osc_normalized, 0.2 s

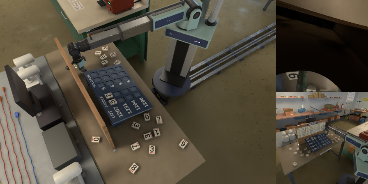R 686 -559 23, 0 1 -100, -26 -97 0, 46. Base. Camera 1271 192 1100, -47 -23 -85, -44 90 0

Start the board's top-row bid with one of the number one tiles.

[0.003, 0.008, 0.169, -0.012, -0.006, -0.055, 0.25, 0.000, 0.000, 0.000]
